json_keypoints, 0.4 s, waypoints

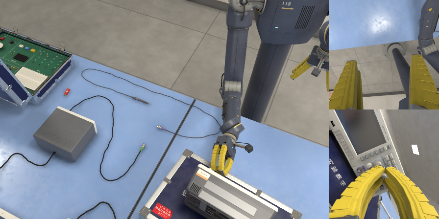R 760 -361 245, 93 -34 12, -26 -41 87, 0. L 447 3 413, 0 0 -100, -43 -90 0, 110. Camera 1365 -561 1388, -62 0 -79, -2 100 1
{"right": {"points": [647.5, -320.4, 230.1, 762.2, -356.6, 236.0, 757.0, -364.7, 253.5]}, "left": {"points": [446.8, 3.4, 532.9, 418.5, -55.4, 413.0, 475.0, 61.8, 412.8]}}

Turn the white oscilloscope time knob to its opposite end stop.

{"right": {"points": [629.9, -308.1, 233.3, 749.4, -337.2, 220.8, 733.9, -361.8, 273.3]}, "left": {"points": [446.7, 3.3, 532.9, 418.4, -55.4, 413.0, 474.9, 61.8, 412.9]}}
